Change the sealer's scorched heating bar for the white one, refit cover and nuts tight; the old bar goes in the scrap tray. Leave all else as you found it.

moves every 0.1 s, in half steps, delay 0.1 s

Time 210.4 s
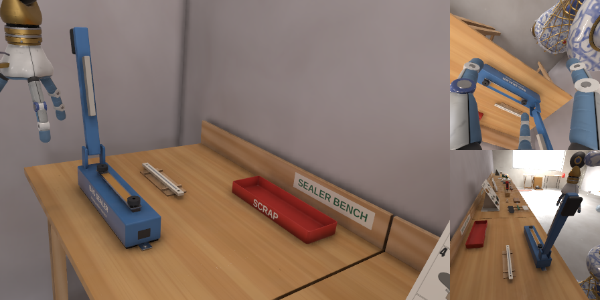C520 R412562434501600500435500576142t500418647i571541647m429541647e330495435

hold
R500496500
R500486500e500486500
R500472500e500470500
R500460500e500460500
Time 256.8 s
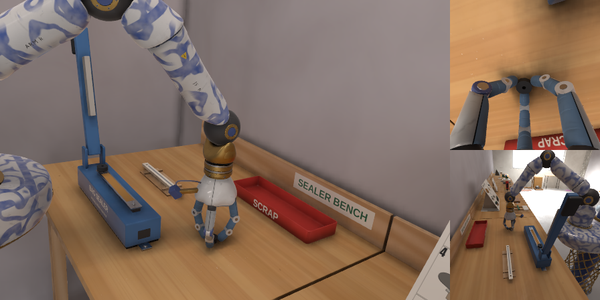C520 R504621441500600500517500599026t500477647i518509646m482509646e454499414

Ri504502500
Rt500497500
R500498500i502501500m499500500
R500482500500502500500
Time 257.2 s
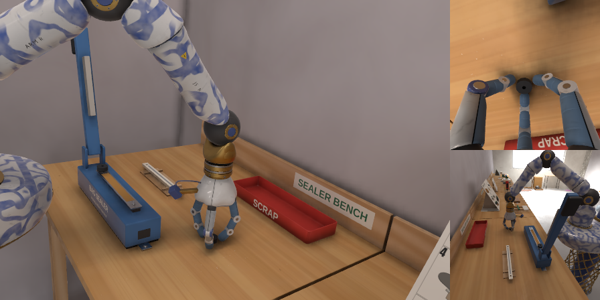C520 R504621441500600500517500599033t500472646i522511646m480511646e454499414

R500460500500506500500t500502500i501501500m498501500
R500434500500508500500i500501500m498502500
R498416500500510500500
R492414504500510500500
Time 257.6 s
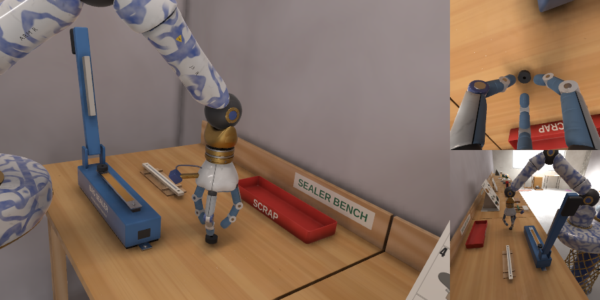C520 R504613441500600500521500598035t500473646i523512646m479511646e451494413

R482420511500510502500
R463440523500514502500
R441464534500518500500
R426484545500520500500
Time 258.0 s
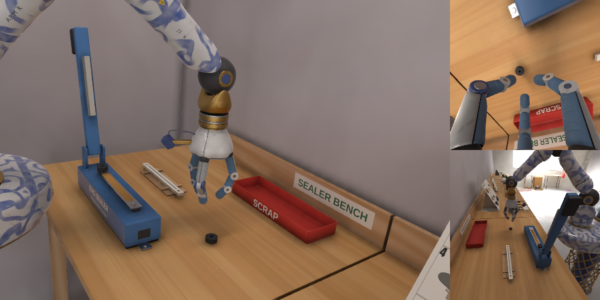C520 R498595444501600500531500595035t500474646i523513646m478512646e441484414

R418496551500520502500
R414500551500520502500
R412500551500520502500
R410498552500520502500
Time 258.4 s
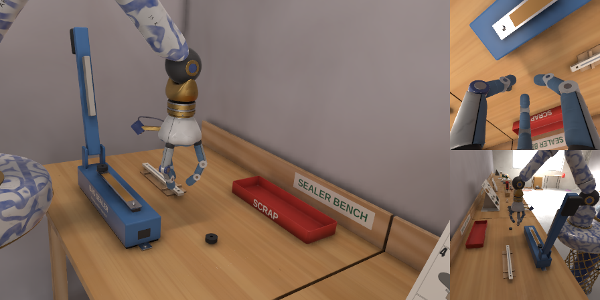C520 R479594455501600500545500589035t500474646i523513646m478512646e431476421

R412500551500520500500
R412500553500520500500
R412500551500520502500
R414500551500520502500
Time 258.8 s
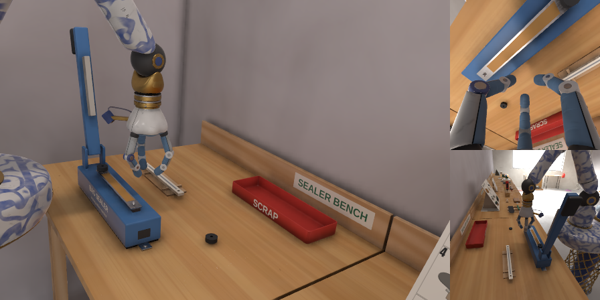C520 R460594467501600500559500581035t500474646i523513646m478512646e422472428

R414498551500520502500
R416498551500520502500
R420500549500520500500
R432504541500516500500
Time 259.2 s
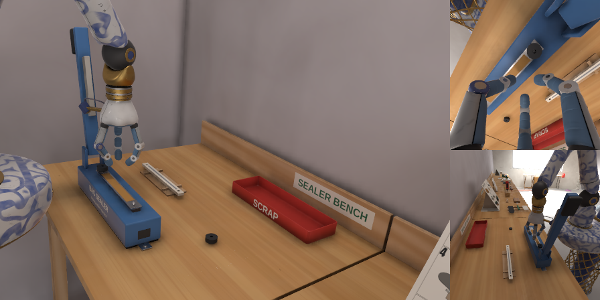C520 R443594477500600499569500572035t500474646i523513646m478512646e414469434

R447506530502512502500
R471512519
R488518508500502502500
R498516500
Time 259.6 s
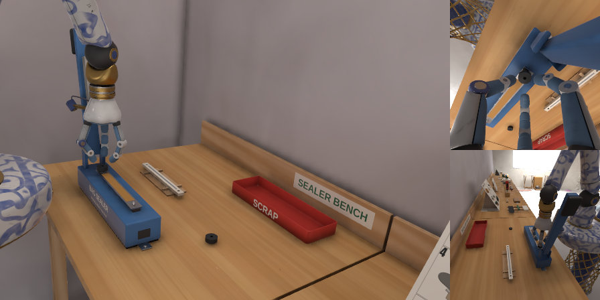C520 R432595484500600500575500566035t500474646i523513646m478512646e410469438

hold
hold
R500500500
hold
R500510500
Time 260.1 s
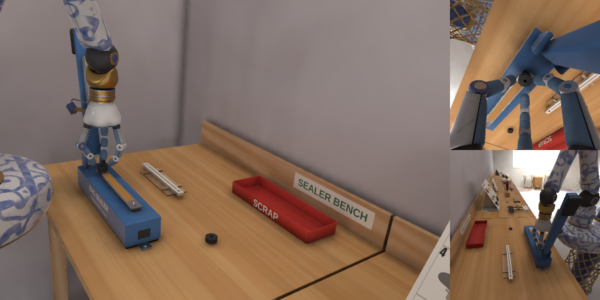C520 R431597484500600500575500566035t500474646i523513646m478512646e412470440

R498524500e518510511
R498524500
R498514500
R498506500
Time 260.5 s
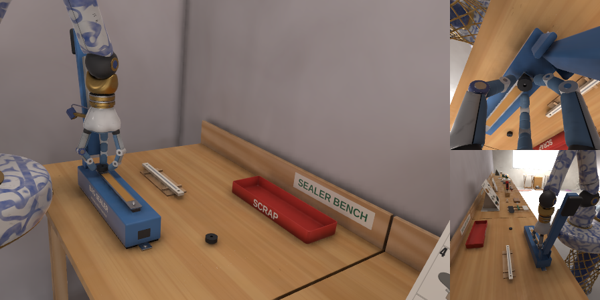C520 R431601484500600500576501566035t500474646i523513646m478512646e414472442

hold
R500502502500500498500
Ri501501501
Ri502501501
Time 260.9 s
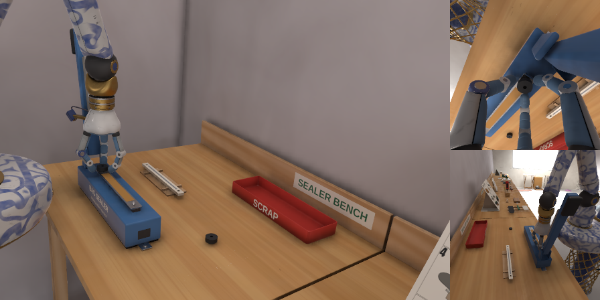C520 R431602484500600500576500565034t500474646i521512646m478512646e415472442

R500500500500500500500t500501500i501500501m501500500
R500500500500498500500t500505500i496497500m504498500
hold
R500500502498496500500t500505500i495497500
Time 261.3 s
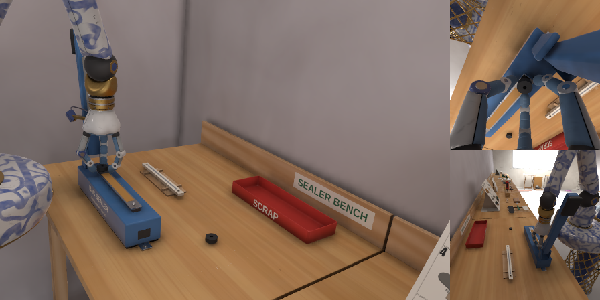C520 R431602484500600500575500566030t500477646i520512647m479512646e414472442

R500500500500494500500t500505500i496497500m504498500
R500500500500492500500t500499500i496497500
R500498500500490500500t500499500i495497500m500501500
R500500500500458500500t500505498i494496497m506497498
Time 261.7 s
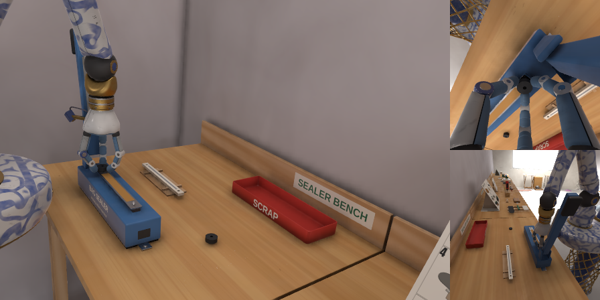C520 R431602484500600500573500569024t500479647i517510647m482510647e415472442

R500500500500418500500t500512495i487492492m513493493
R500500498500398500500t500517493i482489488m518490490
R500500498500392502500t500516493i482488488m518490490
R500498500500392502500i483488489
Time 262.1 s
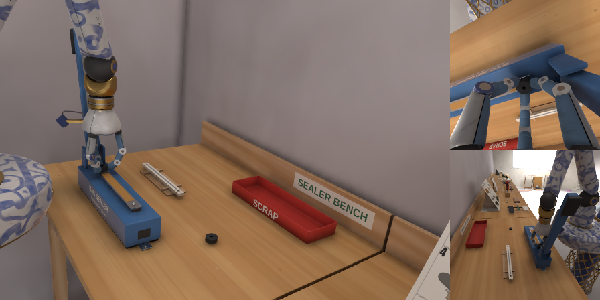C520 R431602485501600500529500596021t500480646i514510646m483509646e418473440

R502498500500392500500i484486489
R502498500502390500500
R502498500502390500500e535514475
R502498502500392500500
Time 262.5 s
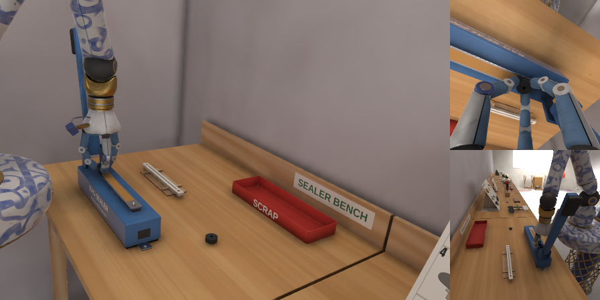C520 R431602484500600500449500586020t500481646i514510646m484510646e424474436

R502498502500392500500
R502500502500392502500
R502498502502390502500
R502498502502390500500
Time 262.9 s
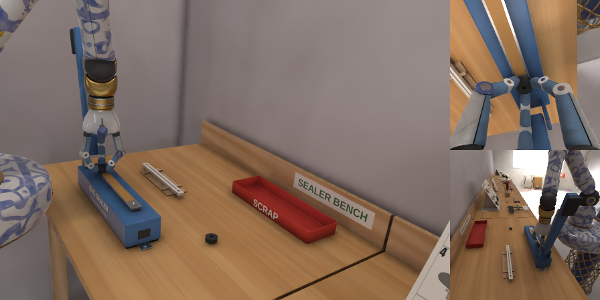C520 R431602484500600500401500512020t500481646i514510646m485510646e431478431

R500500504502392500500
R500498504500392500500
R500498504500392500500
R500500504500392500500e541536476
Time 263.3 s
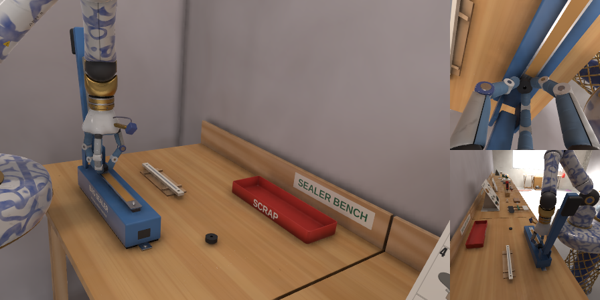C520 R431602484500600500424500436020t500481646i514510646m485510646e439483427

R500500504502390502500i484486489m515489491
R500498504502390502500
R498498504500394500500
R498500504500430500500i483485488m516489490
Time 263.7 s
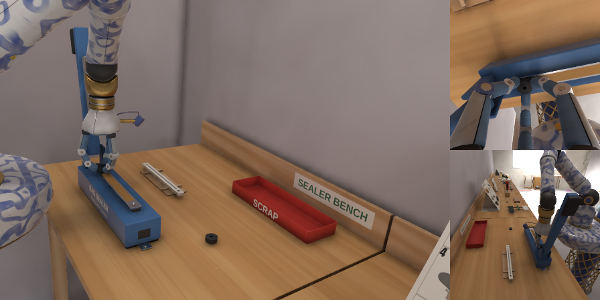C520 R431602484500600500495500400020t500482646i514510646m484511646e447490421

R498500504500472502500
hold
R498498504500500500500
R500500500500500500500i484485489
